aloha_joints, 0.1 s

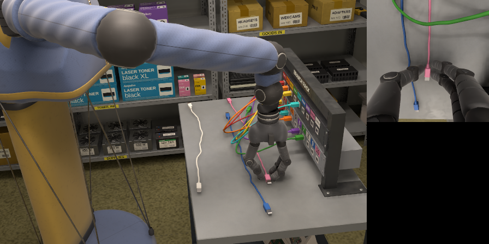R joints 96 38 -115 94 -70 1 129, 805 -268 23, 1 -3 -100, 96 29 0, 15, tips 0 -20 177, 15 19 178, -15 17 178. Torso joints 776. Base. Camera 882 -1336 802, -25 83 -49, 96 25 -7
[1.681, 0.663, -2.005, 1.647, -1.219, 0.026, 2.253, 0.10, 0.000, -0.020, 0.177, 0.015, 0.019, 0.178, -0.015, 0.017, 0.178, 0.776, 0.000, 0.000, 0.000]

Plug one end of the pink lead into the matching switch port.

[1.677, 0.660, -2.007, 1.644, -1.218, 0.023, 2.252, 0.00, 0.000, -0.014, 0.177, 0.015, 0.014, 0.178, -0.015, 0.014, 0.178, 0.776, 0.000, 0.000, 0.000]
